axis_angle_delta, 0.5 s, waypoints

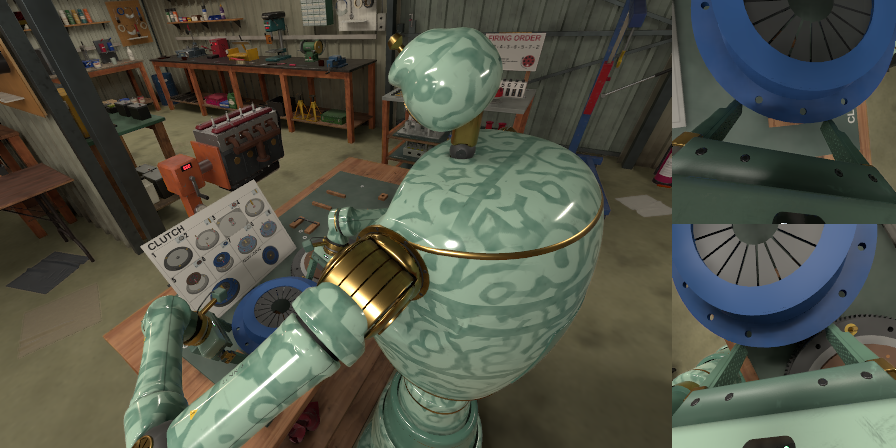R 342 74 80, 7 46 -89, 99 -14 0, 110. L 378 330 82, -7 -47 -88, -99 15 0, 110. Base. Camera -131 458 750, 58 -56 -59, -73 -67 -7

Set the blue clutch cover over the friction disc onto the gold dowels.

right position: -0.8 -7.8 4.1; rotation: 0.62 -0.11 -0.77 3.5
left position: 0.1 -10.0 4.0; rotation: -0.64 0.12 -0.76 3.8
base: 0.0 0.0 0.0
